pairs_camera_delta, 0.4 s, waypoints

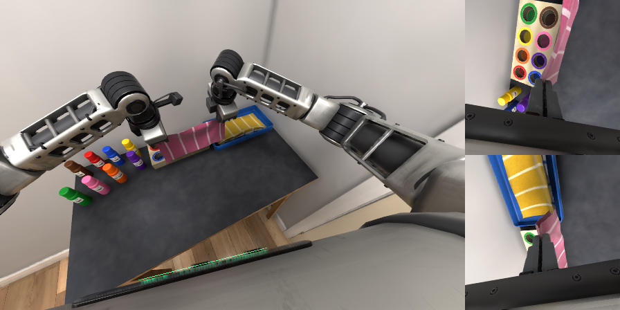R -44 -128 540, -16 28 95, 43 88 -20, 2. L -220 -56 489, -11 27 96, 42 88 -20, 2. Base. Head -12 55. Camera 1313, 0 -57 -82

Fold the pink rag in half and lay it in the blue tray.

R: position x=+10 y=-41 z=+27 rotation rx=+3.0 ry=-1.3 rz=+1.3 grip=-2 | L: position x=+8 y=-42 z=+27 rotation rx=+3.6 ry=+0.2 rz=+1.0 grip=+2 | base forward=+0 left=+0 turn_left=+0.0 | head pan=-0.1 tilt=+0.0
